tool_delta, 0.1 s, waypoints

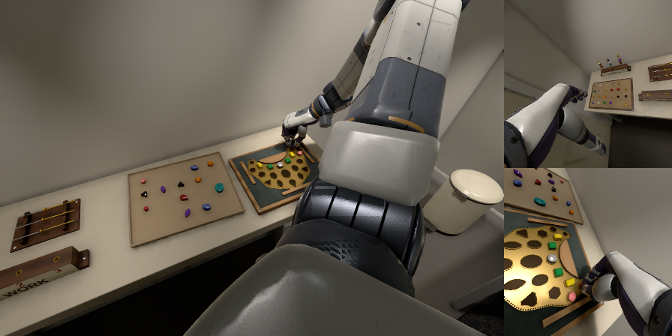R 132 523 616, 0 100 0, -94 0 34, 0, tips 15 39 124, 17 51 125, 6 43 73, -10 40 65, -21 39 59. L -579 189 -37, 0 100 0, 86 0 -51, 96, tips 15 12 123, 21 -106 124, 4 -106 125, -13 -107 122, -28 -104 102. Head -59 46. Camera 567, 0 72 70, 100 0 0

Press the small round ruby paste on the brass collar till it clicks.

R499498514501500500500t501508497i501493498m500500497r500500497l501500498 L499501502500500500500 E501500
